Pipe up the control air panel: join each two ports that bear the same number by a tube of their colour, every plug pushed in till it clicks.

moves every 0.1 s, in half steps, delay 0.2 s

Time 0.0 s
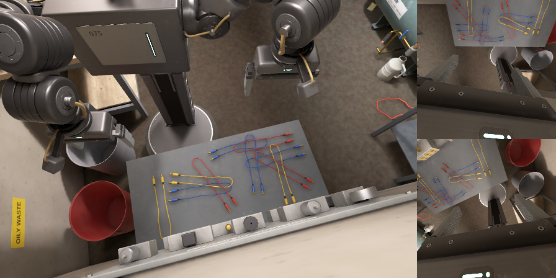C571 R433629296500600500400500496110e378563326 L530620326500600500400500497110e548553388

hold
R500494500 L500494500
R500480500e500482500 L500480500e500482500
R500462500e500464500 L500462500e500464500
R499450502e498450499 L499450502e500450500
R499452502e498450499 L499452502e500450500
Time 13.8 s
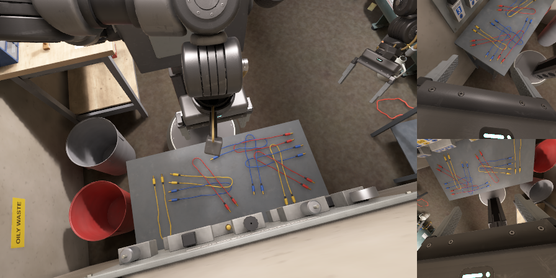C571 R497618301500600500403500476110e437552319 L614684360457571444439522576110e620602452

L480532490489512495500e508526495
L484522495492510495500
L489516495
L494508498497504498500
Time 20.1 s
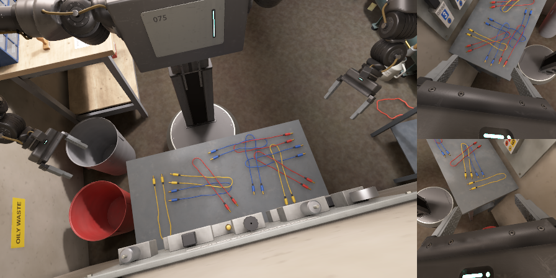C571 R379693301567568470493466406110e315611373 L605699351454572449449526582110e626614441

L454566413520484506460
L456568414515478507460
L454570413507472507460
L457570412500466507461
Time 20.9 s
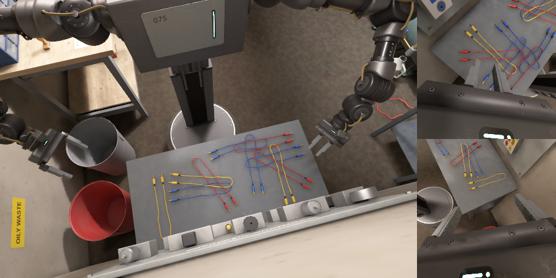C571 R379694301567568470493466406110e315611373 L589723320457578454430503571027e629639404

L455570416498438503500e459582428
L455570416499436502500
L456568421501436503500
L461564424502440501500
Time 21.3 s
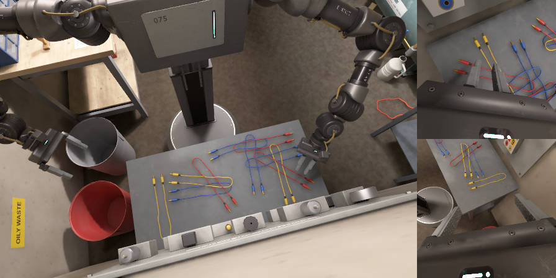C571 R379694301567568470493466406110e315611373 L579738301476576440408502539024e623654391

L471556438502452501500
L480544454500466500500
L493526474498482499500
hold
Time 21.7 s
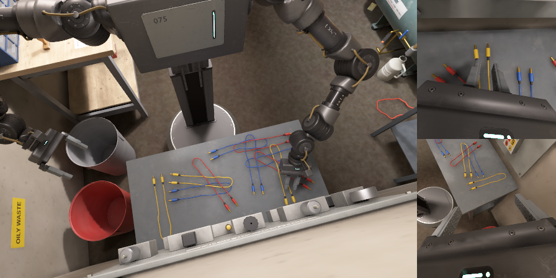C571 R379694301567568470493466406110e315611373 L571751287498577436400500502024e610670377

hold
L502498501500500500500
hold
hold
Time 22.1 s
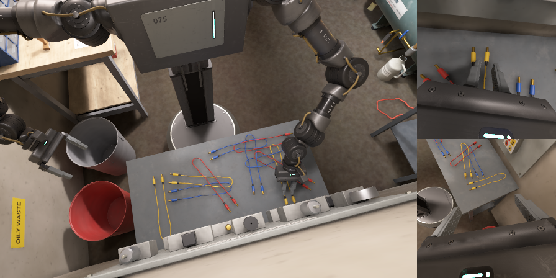C571 R379694301567568470493466406110e315611373 L570754284504576436400500494024e606673374

L498510489500492500500
L497518479500484500500
L497528475500486500500
L503528473500492500500e474514474
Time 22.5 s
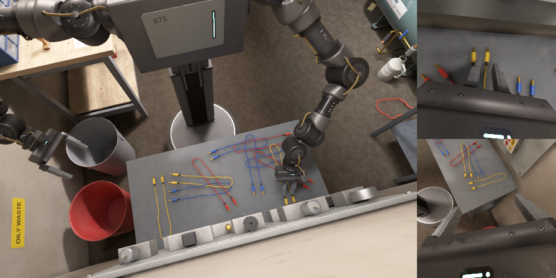C571 R379694301567568470493466406110e315611373 L570755283505576436400500493024e605674374

L504528476
L504524479
L503518485
L503512492500500500476
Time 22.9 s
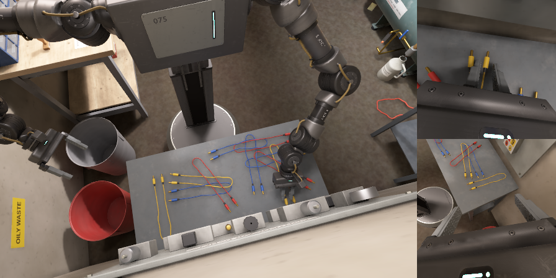C571 R379694301567568470493466406110e315611373 L570760278509577436401500486024e600677369

hold
L500502500
hold
L500496500
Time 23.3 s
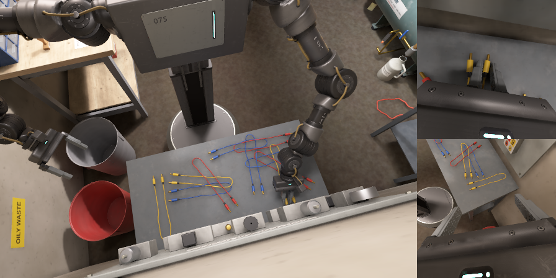C571 R379694301567568470493466406110e315611374 L570763276509577436401500486012e598678368

L498470506
L497440512498504499500
L499408521497510498500e554452523
L498392525494516498500e561442530
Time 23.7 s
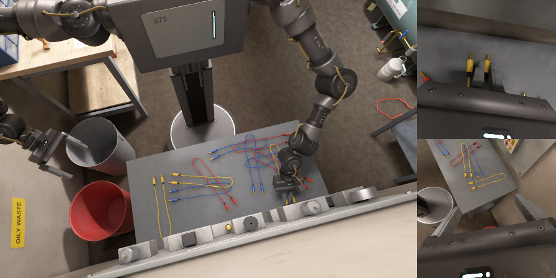C571 R379694301567568470493466406110e315611374 L570761276509577436401500486011e598678368

L500378526493520500500e564434534
L499376528493524500500e559434538
L500376526491524499500e554432538
L499376528491524499500e550430537
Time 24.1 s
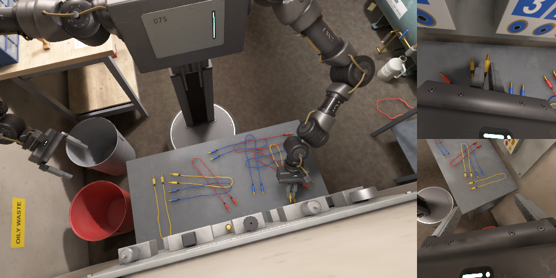C571 R379694301568568470493466406110e315611373 L569742281504574433400500495011e609668374

L499378528491524499500e546426535
L499374528493526500500e541428536
L500376526493526500500e536428536
L500376526492524502500e533430538
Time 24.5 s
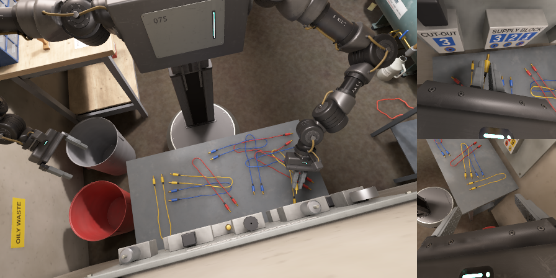C571 R379694301567568470493466406110e315611373 L569719286494570429401501510011e619655381

L500376526492524502500
L497374527492526502500
L494374527492526502500
L493374526492526502500
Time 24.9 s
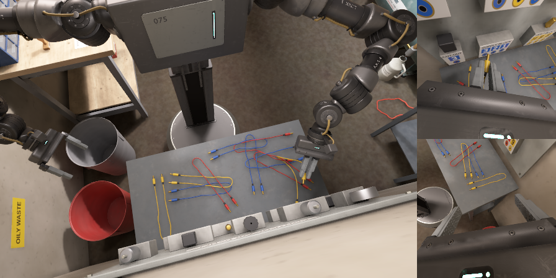C571 R379694301567568471493466406110e315611374 L569695291482566427403502526011e626641388

L491372525493528503500
L486376525493530503500
L483374522492530505500
L478374524494530506500e505452510
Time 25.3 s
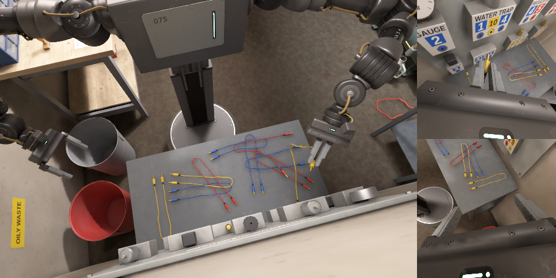C571 R379694301567568470493466406110e315611374 L568674296471563428408503540011e629630395

L471374522495532504500e503452499
R498504499 L465378520497534505500
R486526496509502504500 L454382516497534505500
R474554493521502509500 L444386513499536504500
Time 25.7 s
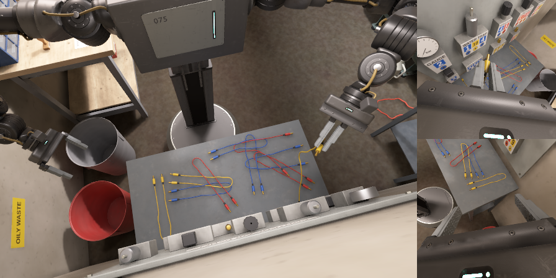C571 R379693301567568470493466406110e315611374 L564648301454559434419503559011e630621397

R465582487531506515500 L427394510501536503500
R471600486537508520460 L412406507503536502500
R507598490543514526460 L397424507503532502500
R550584499545518529460 L389438509503528502500e466456416
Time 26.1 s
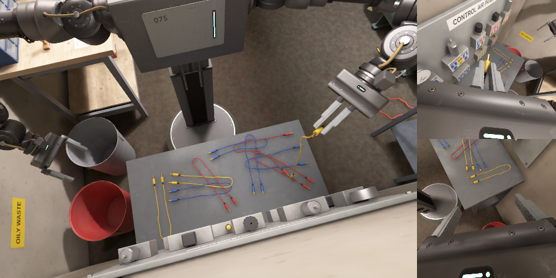C571 R375702300564574477493476403110e316614367 L554626305438557445435502576011e628614389

R587564506543520533460 L383454515502522501500e462460418
R603548510539520532460 L384464517503516499500e459458421
R609536511534518529469 L382476521503510499500
R609528511531516525500 L381484518501506498500
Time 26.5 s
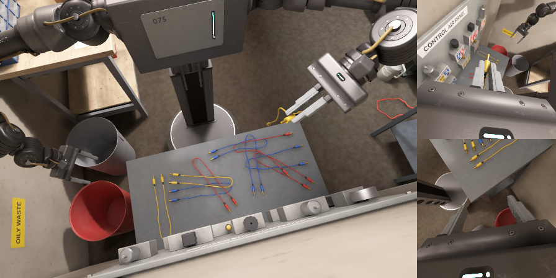C571 R382719299549587495484503401076e320625349 L534613306429557459450500587011e622606373

R608524513531516522500 L377492518
R609522511531516522500 L375496519501502498500
R611520513530516524500e616544384 L377500520501500498500
R613516514530516524500e626534391 L380504520501498498500
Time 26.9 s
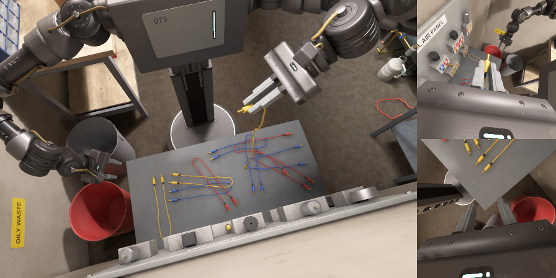C571 R403725301533594510471520406045e333637327 L511610310428559463455499589011e612598357

R613512516529516526500e638514394 L379506521499498497500
R614510519526518529500e649494399 L379506521501498498500
R610506519524522532500e664474406 L382504521501498498500
R608502520522524536500e674466420 L388504518501496498500
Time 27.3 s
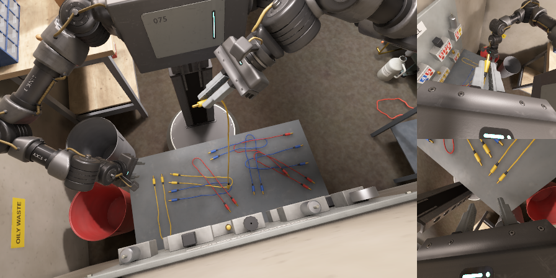C571 R424729304521594526457533416045e356644305 L487611314429560463454500589011e595589342

R602494519520528539500e673460439 L408504517
R597490520520530542500e673464457 L426502514
R585484520519532544500e665466474 L460500510
R575482520520534546500e654472490 L485500505500500500500
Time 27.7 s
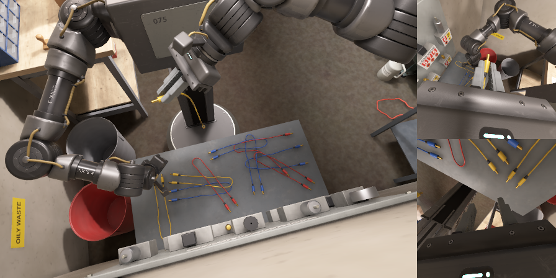C571 R444729307504592539438533429045e388639289 L466612318431562462452500588011e573580333

R572480521520536546500e644484503
R572480521523538546500e638492516
R576480523527538544500e640502527
R577480524527536539500e635504538
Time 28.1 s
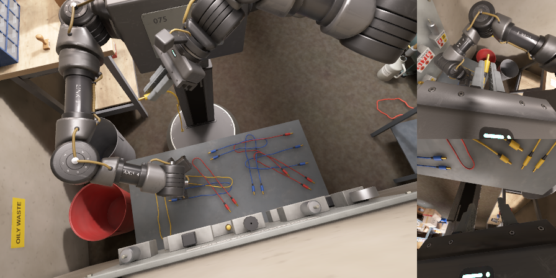C571 R460726310487585552416519449045e418633286 L461612319431561462452500588011e567578331

R574486526520528527500e606512538
R564490523514520516500e577512531
R538494515507510507500
hold
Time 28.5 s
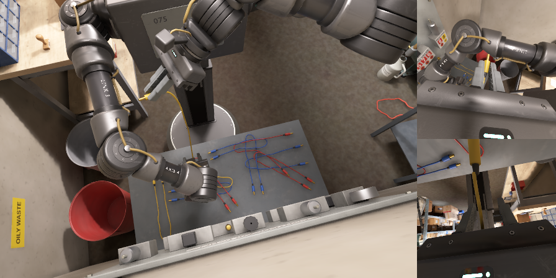C571 R474723315481570569404502472045e443634292 L461612319431561462452500588011e567578331

R499500502
hold
hold
hold
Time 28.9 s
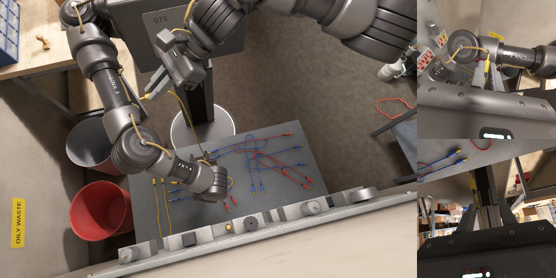C571 R479722316482567572403500476045e448635294 L461612319431561462452500588011e567578331

hold
L502498501
hold
hold
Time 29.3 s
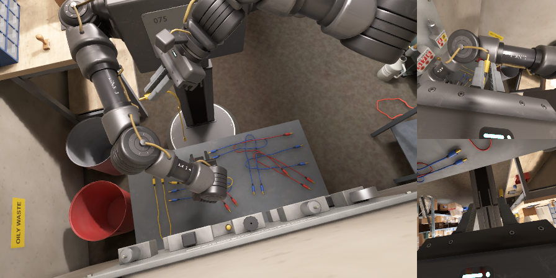C571 R479722316482568572403500476045e448635294 L461612319431561462452500588011e567578331

hold
hold
hold
hold
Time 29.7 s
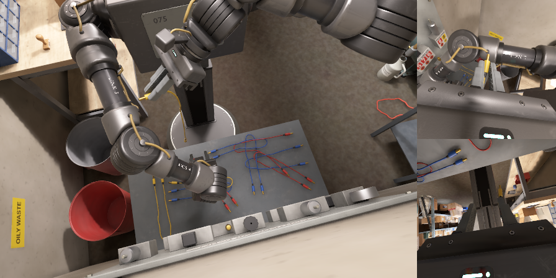C571 R479722316482568572403500476045e448635294 L461612319431561462452500588011e567578331

hold
hold
hold
hold
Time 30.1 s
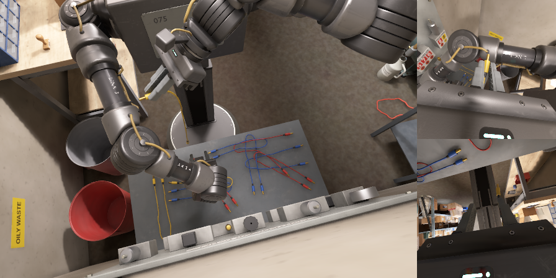C571 R479722316482568572403500476045e448635294 L461612319431561462452500588011e567578331

hold
hold
hold
hold
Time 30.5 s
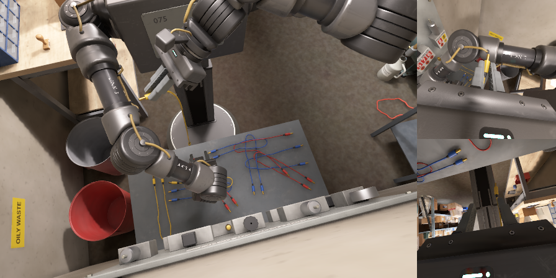C571 R479722316482568572403500476045e448635294 L461612319431561462452500588011e567578331

hold
hold
hold
hold
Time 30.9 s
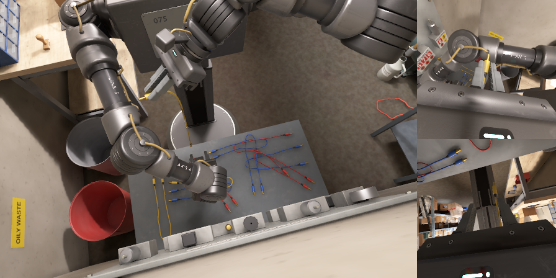C571 R479722316482568572403500476045e448635294 L461612319431561462452500588011e567578331

R500500500
hold
hold
hold
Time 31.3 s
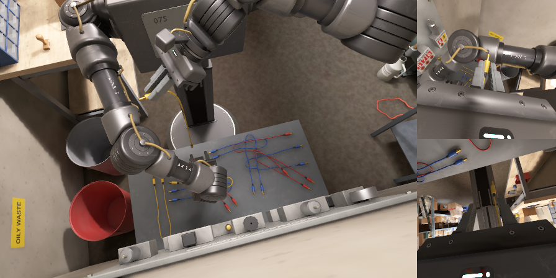C571 R479722316482568572403500476045e448635294 L461612319431561462452500588011e567578331

hold
hold
hold
hold
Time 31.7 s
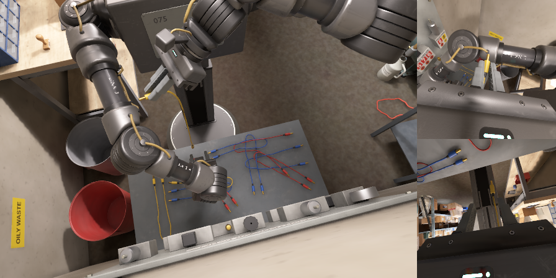C571 R479722316482568572403500476045e448635294 L461612319431561462452500588011e567578331

hold
hold
hold
hold
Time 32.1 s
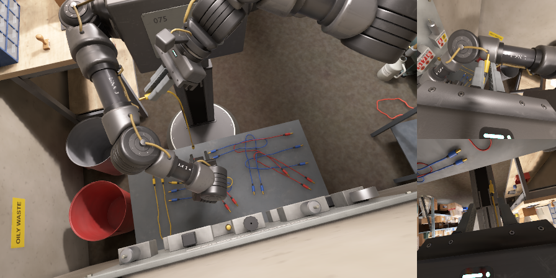C571 R479722316482568572403500476045e448635294 L461612319431561462452500588011e567578331

hold
hold
hold
hold
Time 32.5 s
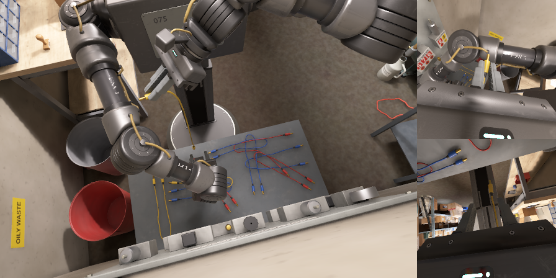C571 R479722316482568572403500476045e448635294 L461612319431561462452500588011e567578331

hold
hold
hold
hold
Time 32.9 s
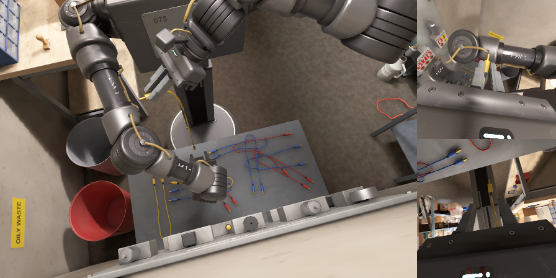C571 R479722316482568572403500476045e448635294 L461612319431561462452500588011e567578331

hold
hold
hold
hold
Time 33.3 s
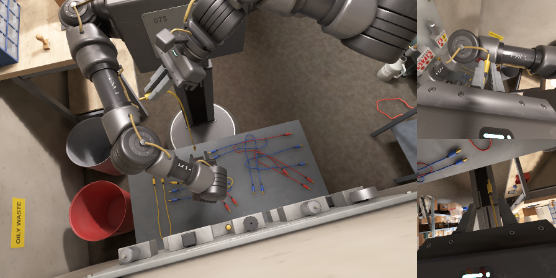C571 R479722316482568572403500476045e448635294 L461612319431561462452500588011e567578331

hold
R489522514
R476546530498500499500
R472560544 L499500502
R476556544
R483546541
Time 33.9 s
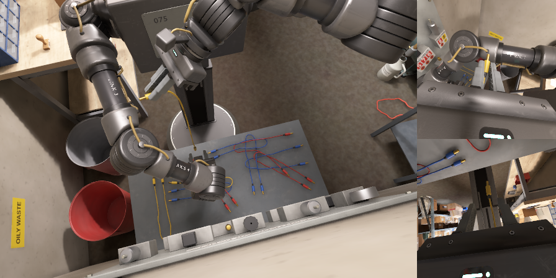C571 R477726319482568571403500476045e445638294 L461612319431561462452500588011e567578331

R489534531497500501500
R497518519
hold
hold
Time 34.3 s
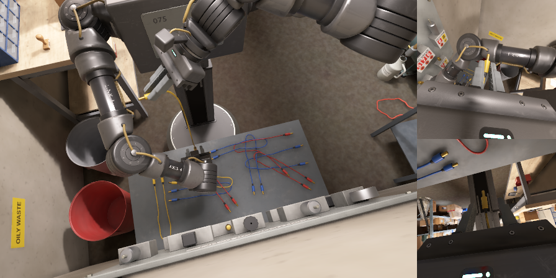C571 R473735326483568571403500476045e440646294 L461612319431561462452500588011e567578331

R498500499500500500460
R498500499500500500460
R500500500500500500460
R500498500500500500467
